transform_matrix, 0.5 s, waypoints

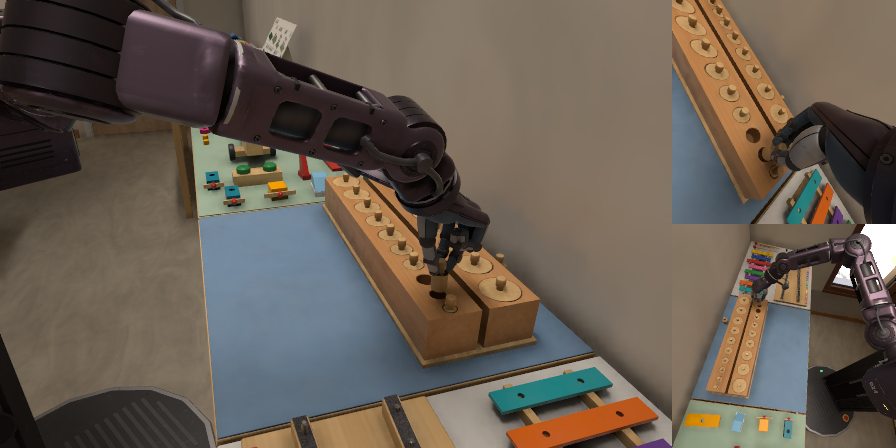R 333 -563 114, 0 0 -100, 100 -9 0, 6, tips 12 29 104, 19 46 105, 6 48 105, -8 35 49, -18 34 45. Base. Camera -116 -827 423, 64 62 -45, 70 -72 -1
matrix: 0.085 0.996 -0.001 0.333 0.996 -0.085 0.000 -0.563 0.000 -0.001 -1.000 0.114; gripper: 0.006; thumb: 0.012 0.029 0.104; index: 0.019 0.046 0.105; middle: 0.006 0.048 0.105; ring: -0.008 0.035 0.049; little: -0.018 0.034 0.045
base: 0.000 0.000 0.000

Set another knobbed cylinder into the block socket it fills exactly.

matrix: 0.085 0.996 -0.008 0.335 0.996 -0.085 -0.019 -0.562 -0.020 -0.006 -1.000 0.105; gripper: 0.000; thumb: 0.013 0.034 0.103; index: 0.019 0.043 0.105; middle: 0.005 0.046 0.104; little: -0.017 0.034 0.046
